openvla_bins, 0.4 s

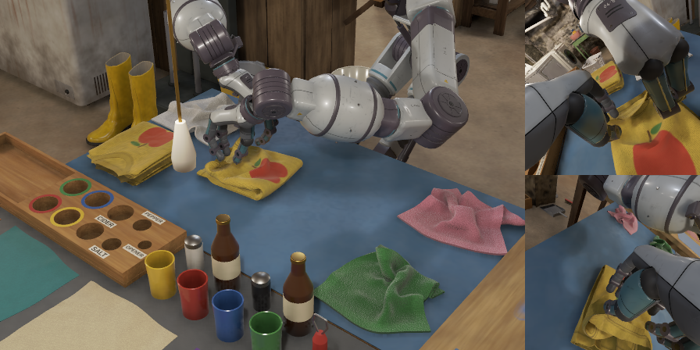R -14 -102 1841, 0 83 56, 81 33 -48, 15, tips 21 39 153, 30 75 154, 6 75 154. L -75 -51 1767, -7 79 61, 81 40 -43, 16, tips 22 -39 153, 30 -75 155, 6 -75 154. Base. Camera 1805, -3 -83 -55

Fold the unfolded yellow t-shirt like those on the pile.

138 151 135 130 128 129 9 128 133 127 128 125 127 128 126 127 139 152 135 128 128 128 17 128 127 128 128 130 128 128 129 128 128 128 128
